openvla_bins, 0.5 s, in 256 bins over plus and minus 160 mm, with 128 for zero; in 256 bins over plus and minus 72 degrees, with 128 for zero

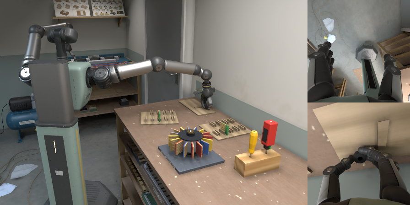R 381 30 1759, 12 92 38, -25 -34 91, 25, tips 0 -19 143, 23 8 142, 0 24 147, -23 91 139. L -720 -344 2083, 1 93 36, 99 3 -11, 126, tips 0 76 145, 23 -74 147, 0 -74 147, -23 -74 147. Base. Camera 678, -1 -94 -35

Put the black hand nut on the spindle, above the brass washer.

127 103 117 128 125 127 21 128 124 130 128 131 129 128 131 130 128 125 130 128 128 128 128 128 128 255 128 128 128 128 128 128 128 128 128 128 128 128 128 128 128
